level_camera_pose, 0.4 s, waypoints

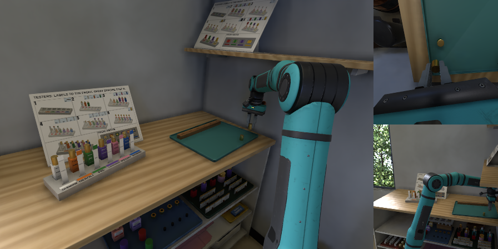R 373 396 989, 0 100 1, -80 0 60, 19. Camera 488, 2 38 92, 100 -5 0
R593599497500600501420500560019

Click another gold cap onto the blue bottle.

R557590486500600501420500560000
